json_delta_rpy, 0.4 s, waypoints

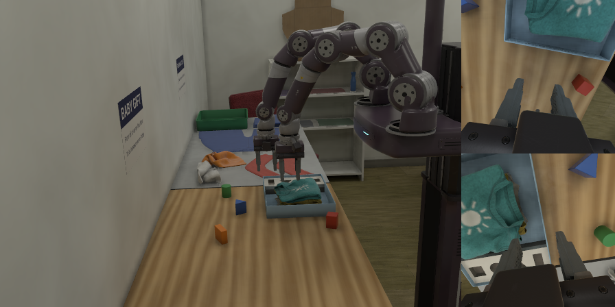R 441 -257 150, 0 0 -100, 100 -2 0, 52. L 371 -74 175, 0 -1 -100, -100 1 0, 43. Base. Camera 521 1456 734, 3 -96 -29, -100 -2 -5

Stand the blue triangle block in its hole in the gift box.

{"right": {"position": {"x": 48.7, "y": 35.7, "z": -12.7}, "rotation": {"roll": 0.0, "pitch": -0.3, "yaw": -0.3}, "grip": 0.58}, "left": {"position": {"x": -10.1, "y": 73.5, "z": 3.2}, "rotation": {"roll": 0.7, "pitch": -0.2, "yaw": 0.0}}}
